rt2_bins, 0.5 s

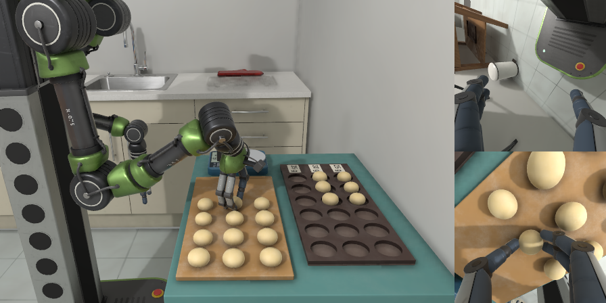R 444 -230 883, 0 0 -100, -56 -83 0, 32, tips 0 -25 145, 12 24 146, -12 25 147. L 147 129 713, 16 -63 -76, -19 74 -65, 126, tips 0 75 145, 12 -74 147, -12 -74 147. Base. Camera 383 -1051 1351, 5 93 -38, 100 -6 -2

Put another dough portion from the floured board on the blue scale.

0 137 172 164 128 128 128 224 128 129 128 128 127 128 128 128 128 128 128 128 128 128 128 0 128 128 128 128 128 128 128 128 128 128 128 128
